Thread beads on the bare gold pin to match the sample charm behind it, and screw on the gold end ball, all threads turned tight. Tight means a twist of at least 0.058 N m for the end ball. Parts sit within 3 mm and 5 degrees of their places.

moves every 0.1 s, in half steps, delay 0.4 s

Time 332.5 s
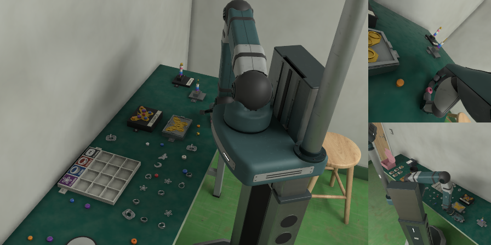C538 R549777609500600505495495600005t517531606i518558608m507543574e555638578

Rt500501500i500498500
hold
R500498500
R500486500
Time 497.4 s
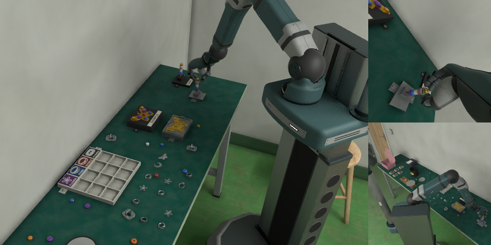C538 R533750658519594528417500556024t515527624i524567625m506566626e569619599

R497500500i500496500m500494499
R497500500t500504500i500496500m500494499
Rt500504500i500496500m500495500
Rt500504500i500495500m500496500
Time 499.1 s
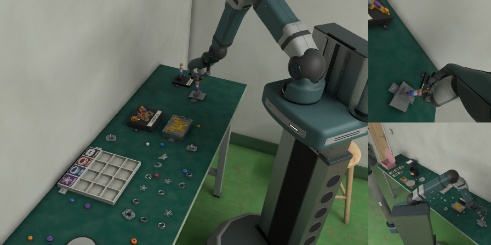C538 R533750658518595525418500558005t515536624i524558625m506556625e569619599

R504500502484536518500
R505500503485534520500t503514496i498492498m499493497
R505500503488534520500
R507500502488534520500t505512496m500494497
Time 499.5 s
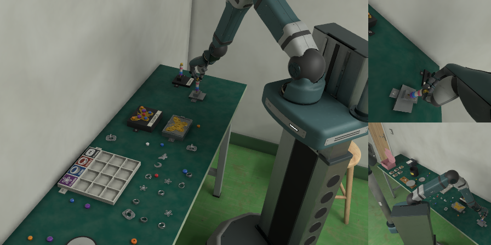C538 R533750658511599511432500573005t514537624i524558625m506556625e570619600

R505500503488530517500
R504500505488526514500t506514495i498491496
R504500505490520510500t506516494i498490496m499494497
R503500503495514507500t507518493i498489496m499493497
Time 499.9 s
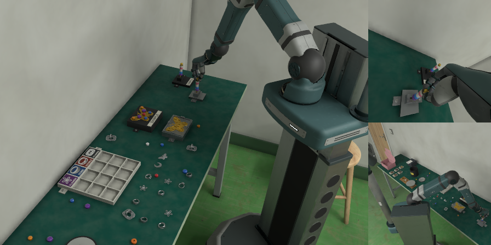C538 R533750658499600500452500587003t513538624i524558626m506554625e572619600

hold
R501500502498502501500t508517493
Ri496487495m500499500
Rt508515494m500497498
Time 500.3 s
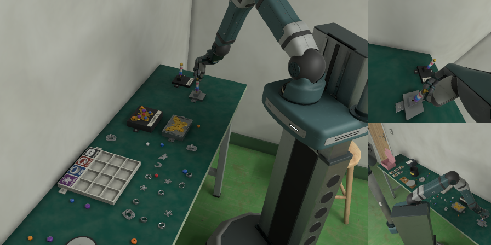C538 R534750659489599493467503594003t512538624i524558625m506554624e572619601

Rt506511496i497490496m500497498
Rt502504499i500496499m500499500
Rt500499500i501501500m500501500
Rt500497500i500503500m500504501
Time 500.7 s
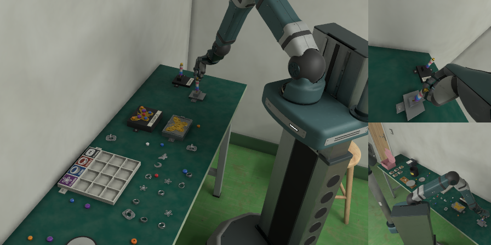C538 R534750659488599493469503595000t513540623i525559626m506550623e572619601

Rt500495500i500505500m500506500
Rt501488500i500508499m500514501
Rt501490501i499507499m500517502
Rt502493501i499503499m501516502
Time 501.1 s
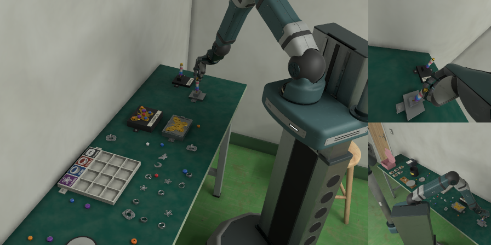C538 R534750659488599493469503595002t513538623i526561626m506550623e573619601

Ri499500500m501506501
Rm501500501
Ri499499500
hold
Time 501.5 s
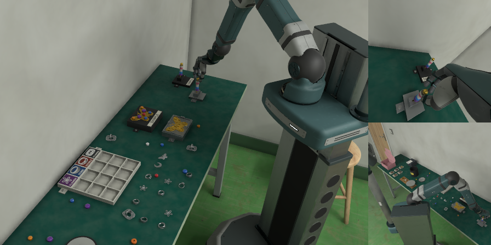C538 R534750659488599493469503595024t514528624i525569625m506565624e573619601

hold
hold
hold
hold
